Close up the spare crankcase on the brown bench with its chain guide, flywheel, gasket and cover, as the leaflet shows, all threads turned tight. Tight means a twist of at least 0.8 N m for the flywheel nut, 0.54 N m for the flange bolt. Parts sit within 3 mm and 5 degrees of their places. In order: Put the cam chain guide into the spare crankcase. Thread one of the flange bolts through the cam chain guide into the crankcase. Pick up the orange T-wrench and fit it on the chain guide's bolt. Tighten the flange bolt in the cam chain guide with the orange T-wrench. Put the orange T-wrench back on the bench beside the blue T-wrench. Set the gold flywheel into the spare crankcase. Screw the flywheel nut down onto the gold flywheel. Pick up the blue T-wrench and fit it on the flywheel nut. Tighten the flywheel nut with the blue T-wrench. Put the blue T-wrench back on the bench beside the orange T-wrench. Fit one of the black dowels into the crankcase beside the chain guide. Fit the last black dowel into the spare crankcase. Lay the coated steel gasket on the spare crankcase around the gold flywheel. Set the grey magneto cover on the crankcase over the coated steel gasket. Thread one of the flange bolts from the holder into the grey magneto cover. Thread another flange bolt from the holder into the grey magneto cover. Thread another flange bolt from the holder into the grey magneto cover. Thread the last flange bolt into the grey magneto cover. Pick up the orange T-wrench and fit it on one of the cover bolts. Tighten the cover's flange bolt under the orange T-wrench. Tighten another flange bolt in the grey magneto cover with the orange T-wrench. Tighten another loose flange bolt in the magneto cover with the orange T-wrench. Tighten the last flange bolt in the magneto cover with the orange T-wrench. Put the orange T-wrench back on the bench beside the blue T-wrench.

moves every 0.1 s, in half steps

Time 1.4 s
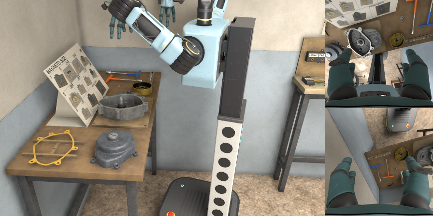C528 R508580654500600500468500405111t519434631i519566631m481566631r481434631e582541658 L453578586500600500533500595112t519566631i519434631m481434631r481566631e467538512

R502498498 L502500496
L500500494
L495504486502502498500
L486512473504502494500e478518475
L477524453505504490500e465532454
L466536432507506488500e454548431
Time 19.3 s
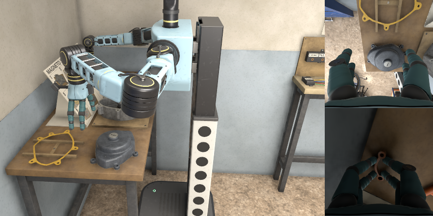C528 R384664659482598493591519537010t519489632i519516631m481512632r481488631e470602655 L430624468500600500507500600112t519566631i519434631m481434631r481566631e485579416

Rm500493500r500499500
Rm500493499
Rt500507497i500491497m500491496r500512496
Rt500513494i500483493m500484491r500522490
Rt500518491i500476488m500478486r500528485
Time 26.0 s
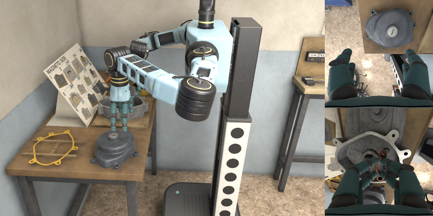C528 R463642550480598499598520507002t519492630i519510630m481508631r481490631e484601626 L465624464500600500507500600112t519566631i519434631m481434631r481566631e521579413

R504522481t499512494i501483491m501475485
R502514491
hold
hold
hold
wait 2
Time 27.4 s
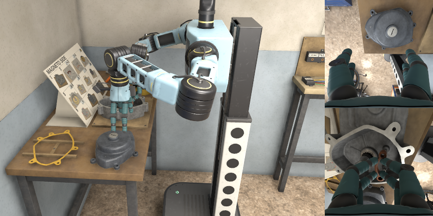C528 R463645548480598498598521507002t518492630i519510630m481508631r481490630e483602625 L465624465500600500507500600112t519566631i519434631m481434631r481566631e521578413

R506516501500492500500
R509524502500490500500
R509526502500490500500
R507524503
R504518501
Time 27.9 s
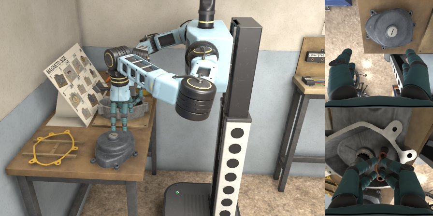C528 R464650548480598497597520513002t518492630i519510630m481508631r481490630e484604625 L465624465500600500507500600112t519566631i519434631m481434631r481566631e521578413

R502516502
R502514502
R501516504
R501514504
R503514503
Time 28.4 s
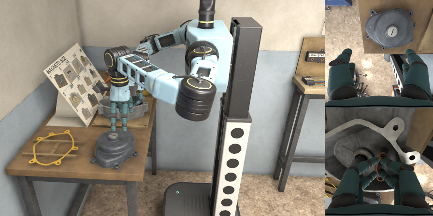C528 R464653548480598497597520513002t518492630i519510629m481508631r481490630e485605626 L465624464500600500507500600112t519566631i519434631m481434631r481566631e521578413

R503516503
R503516503
Rt500514493i500482490m500477487r500523488
hold
hold
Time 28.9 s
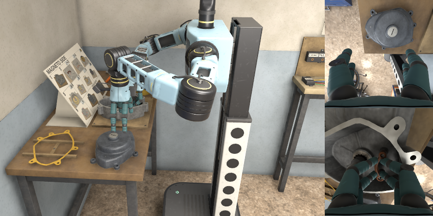C528 R464653548482598498597518514001t519492630i519509629m481508631r481490631e485605625 L465624464500600500507500600112t519566631i519434631m481434631r481566631e521578413

hold
Rt500511495i500486493m500482490r500518491
R503510505t500504498i500495498m500494497r500506497
Rt500499500i500501500m500501500r500499500
Rt500497500i500503500m500503500r500497500
Rt500496500i500505500m500503500r500496500
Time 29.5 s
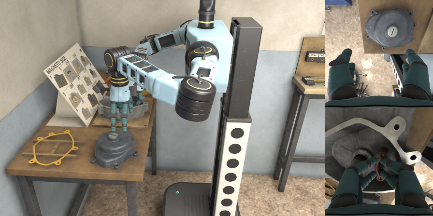C528 R464653548482598498597518514005t519489630i519510630m481511631r481487631e485605625 L465624464500600500507500600112t519566631i519434631m481434631r481566631e521578413

hold
R505510505m500502500r500498500
Ri500505500m500502500
Ri500505500
R507504505i500506500
R507496505i500507501
R507484505m500501500
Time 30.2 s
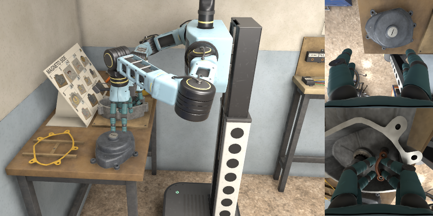C528 R464653548482598498597518514009t519487630i519512629m481514631r481485631e485605625 L465624464500600500507500600112t519566631i519434631m481434631r481566631e521578413

R507470505i500507501
R505460505i500506501
R501456504
R500466500t500499500i500498500m500502500
R500478500t500498501i500497501
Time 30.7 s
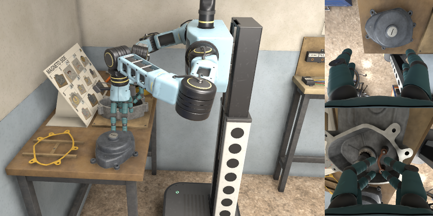C528 R464645549480598497597520513015t519486630i519517630m481515631r481485631e484602625 L465624465500600500507500600112t519566631i519434631m481434631r481566631e521578413

Rr500499500
Ri500499501
Rt500499500
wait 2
R502498502 L502496502
R502490502e500488500 L502488502e498490500
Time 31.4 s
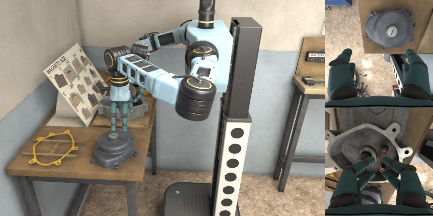C528 R464645548480598497597520513015t519484631i519516631m481516631r481484631e483602625 L465624464500600500507500600112t519566631i519434631m481434631r481566631e521578413

R502476502e500476500 L502476502e498478500
R502462502e500462500 L502462502e498462500
R502450502e500452500 L502450502e498452500
R502438502e498444500 L502438502e498446500
R502434502e498440500 L503434503e496446501
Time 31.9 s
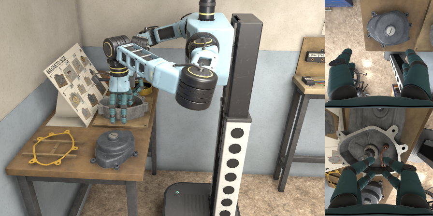C528 R464635548480598497597520513015t519484631i519516631m481516631r481484631e483594625 L465614464500600500507500600112t519566631i519434631m481434631r481566631e521571413

R502436502e498442500 L503434503e496446501
R502440502e500444500 L503440503e496446501
R502444502e500444500 L502442502e498444500
R502444502e500444500 L502444502e498444500
R502446502e500444500 L502444502e498444500
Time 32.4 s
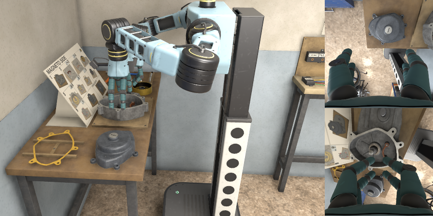C528 R464622548480598497597520513015t519484631i519516631m481516631r481484631e483582625 L465601464500600500507500600112t519566631i519434631m481434631r481566631e521559413

R503444503e500444500 L502444502e498444500
R503446503e500446502 L502444502e498444500
R501446504e500446500 L502446502e498446500
R502448502e500448500 L502446502e498448500
R502446502e500448500 L503446503e498448500
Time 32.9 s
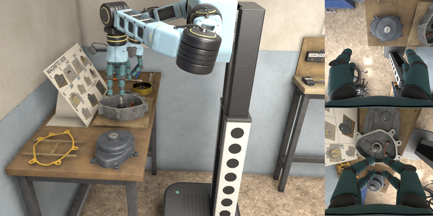C528 R464611548480598497597520513015t519484631i519516631m481516631r481484631e483570625 L465590464500600500507500600112t519566631i519434631m481434631r481566631e521547413

R502446502e500448500 L503446503e498448500
R502446502e500448500 L503446503e498448500
R502450502e500448500 L502448502e498448500
R502452502e500448500 L502450502e498448500
R502458502e502452502 L502456502e500448500
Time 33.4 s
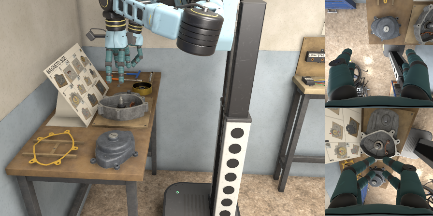C528 R464600548480598497597520513015t519484631i519516631m481516631r481484631e483559625 L465579464500600500507500600112t519566631i519434631m481434631r481566631e521536413

R502468502e502462502 L502468502e500458500
R503482503 L503482503
hold
hold
L502496502
hold
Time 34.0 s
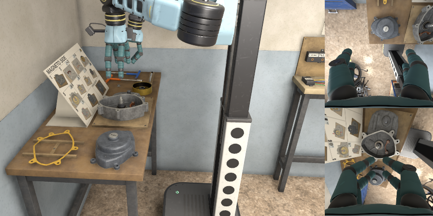C528 R464597549480598497597520513015t519484631i519516631m481516631r481484631e483554625 L465576465500600500507500600112t519566631i519434631m481434631r481566631e521531413

hold
R502498502
R501498512t500497500i500503500m500502500r500498500
R500498537500502498500
R500506567501504496500m500502500r500498500
R503524598501506494500
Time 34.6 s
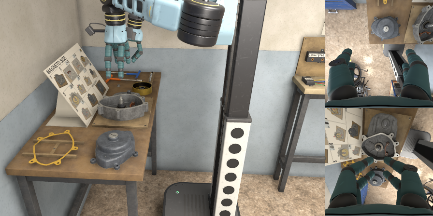C528 R464597551480598497597520513020t519482631i519518631m481518631r481482631e486554630 L465576464500600500507500600112t519566631i519434631m481434631r481566631e521531413

R505546620500508492500
R511562637500508492500
R515572644502510489500
R520576647502510489500
R523576644502510491500
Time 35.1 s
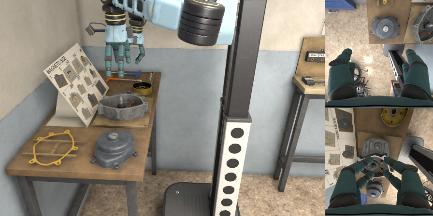C528 R466610581487599498599513506021t519481631i519519631m481518631r481482631e504553651 L465576465500600500507500600112t519566631i519434631m481434631r481566631e521531413

R527576645502508491500
R531576645502508491500
R535576644500508492500
R539576641500510492500
R540576639500510492500
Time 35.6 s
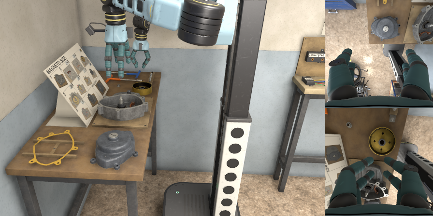C528 R472627611494600499600506500021t519481631i519519631m481518631r481482631e526547663 L465576465500600500507500600112t519566631i519434631m481434631r481566631e521531413

R541576630503508493500
R540572618503506493500
R537568603501506494500
R532562583501506496500
R526556562
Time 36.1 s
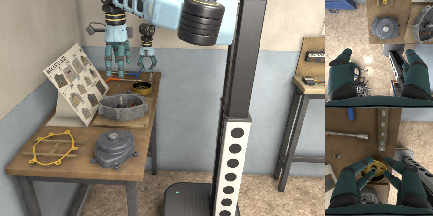C528 R479642636499600499600501495021t519481631i519519631m481518631r481482631e535543666 L465576465500600500507500600112t519566631i519434631m481434631r481566631e521531413

R519550539
R511538522
R506522511500500500500
R503510505
hold
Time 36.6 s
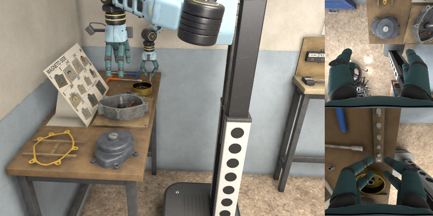C528 R482650641500600500600500494021t519481631i519519631m481518631r481482631e535545666 L465576465500600500507500600112t519566631i519434631m481434631r481566631e521531413

hold
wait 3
R502500498
R501500496
hold
hold
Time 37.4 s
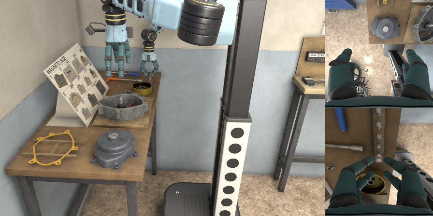C528 R482650641500600500600500494021t519481631i519519631m481518631r481482631e535545665 L465576465500600500507500600112t519566631i519434631m481434631r481566631e521531413

hold
R503520495500502500500
R502542491
R502550491
R501544496500502500500e473524489
R502532498e482514494 L502500500
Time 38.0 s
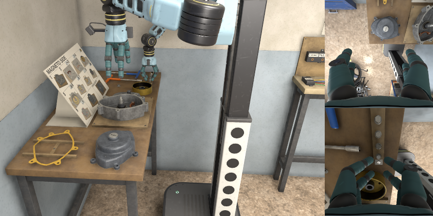C528 R482657640500600499600500493021t519481631i519519631m481518631r481482631e532549664 L465576465500600500507500600112t519566631i519434631m481434631r481566631e521531413

R500520500t500505500i500495500m500495500r500505500
hold
Rt500505500i500495500m500495500
Rt500505500i500495500m500495500r500505500
Rt500505500i500495500m500495500r500505500
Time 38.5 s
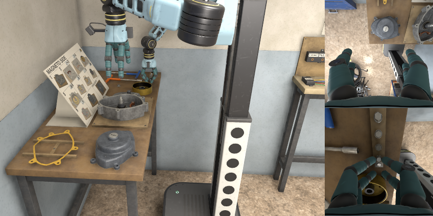C528 R482660640500600500600500493010t519487631i519513631m481513631r481487631e530550663 L465576465500600500507500600112t519566631i519434631m481434631r481566631e521531413

Rt500505500i500495500m500495500
Rt500499500i500500499m500495500r500505500
Ri500500499m500495500r500505500
Rm500495500r500505500
Rt500504499i500496499m500498499r500502499
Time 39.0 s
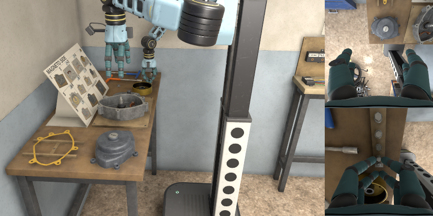C528 R482660640500600500600500493009t519487631i519513631m481507632r481493631e530550663 L465576465500600500507500600112t519566631i519434631m481434631r481566631e521531413

Rt500507498i500491497m500493496r500506497
Ri500490497r500507496
Rt500506498
Rm500493497
hold
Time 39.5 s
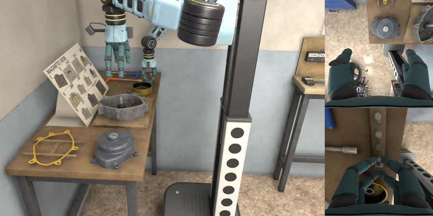C528 R482660640500600500600500493005t519489631i519511631m481506630r481494630e530550663 L465576465500600500507500600112t519566631i519434631m481434631r481566631e521531413

hold
R502492500
R502484500
R502478500
R502476500
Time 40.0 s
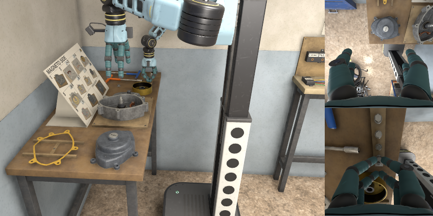C528 R482658640500600500600500493005t519490631i519511631m481506630r481494630e531549664 L465576465500600500507500600112t519566631i519434631m481434631r481566631e521531413

R502476500
R501474496500498500500
R498462482500482500500
R494450462500460500500
R492446442500436500500
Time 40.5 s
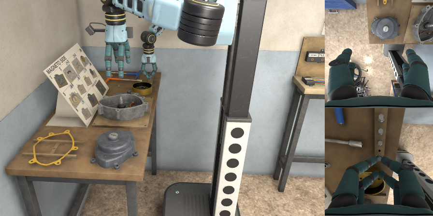C528 R481651637500600500600500502005t519490631i519511631m481506630r481494630e533546665 L465576465500600500507500600112t519566631i519434631m481434631r481566631e521531413

R490452426500416500500
R488460415500406500500
R485466411500400500500
R484470409498400500500
R484472407498400500500
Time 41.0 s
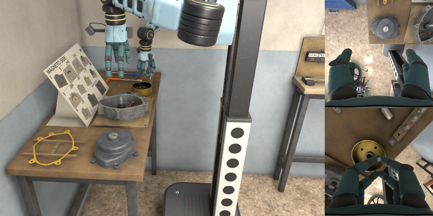C528 R478643620500600500577500563005t519490631i519511631m481506630r481494630e528548663 L465576465500600500507500600112t519566631i519434631m481434631r481566631e521531413

R486474407498400500500e446522477
R486476405500400500500e439522472
R486478405500400500500
R486482405500402500500
R486484407498402500500
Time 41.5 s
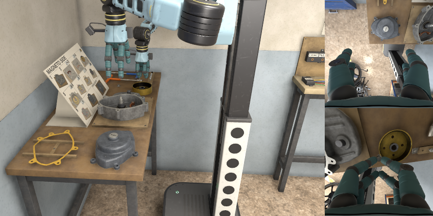C528 R475638600500600500515500599005t519490631i519511631m481506630r481494630e515553658 L465576465500600500507500600112t519566631i519434631m481434631r481566631e521531413

R484486407498400500500
R486486407498400500500
R486488405498400500500
R486490405500400500500
R484492405500400500500e427506430
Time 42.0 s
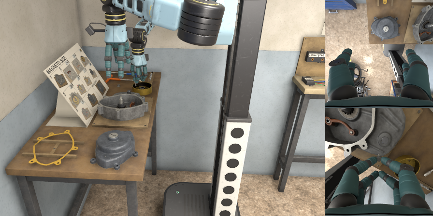C528 R471635580500600500444500583005t519490631i519511631m481506630r481494630e501558647 L465576465500600500507500600112t519566631i519434631m481434631r481566631e521531413

R486496405500400500500
R486500405498400500500
R486504407498400500500
R486508409498402500500
R487516413498404500500
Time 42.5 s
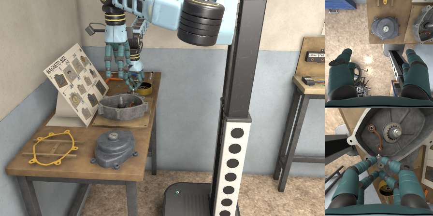C528 R467636560501600501403501524005t519490631i519511631m481506630r481494630e488559630 L465576464500600500507500600112t519566631i519434631m481434631r481566631e521531413

R487522419498410500500
R491528439498436500500
R495530460498464500500
R500524480
R501516494
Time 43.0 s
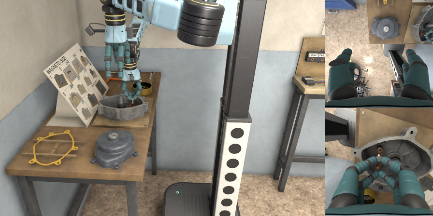C528 R465641547501600500402501482005t519490631i519511631m481506630r481494630e483561617 L465576464500600500507500600112t519566631i519434631m481434631r481566631e521531413

R502506498
R502502502500500502500
hold
Rt499505498i500490496
hold
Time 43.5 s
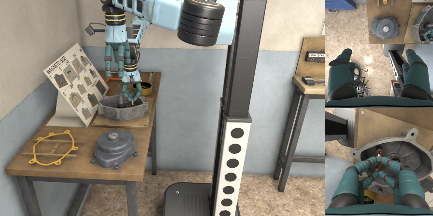C528 R465642546500600501402501481005t519490631i519511631m481506630r481494630e483561616 L465576464500600500507500600112t519566631i519434631m481434631r481566631e521531413

hold
hold
hold
R501498504
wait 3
R502506500
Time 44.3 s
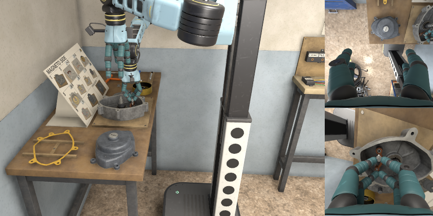C528 R465642547500600501402500481005t518489631i519511631m481506630r481494630e483561616 L465576464500600500507500600112t519566631i519434631m481434631r481566631e521531413

R502512498
R503516495
R503518495
R503516497
R502514500
